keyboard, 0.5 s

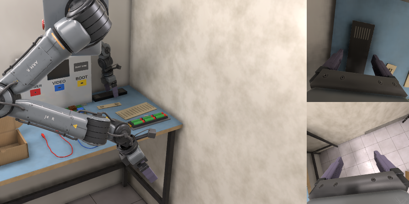R 20 766 992, 48 84 23, 39 3 -92, 94. L -199 945 1956, 17 98 12, 59 0 -81, 86. Base. Camera 969, 3 45 89, 100 -6 0

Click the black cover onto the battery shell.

L> d1 r2 w1 x38
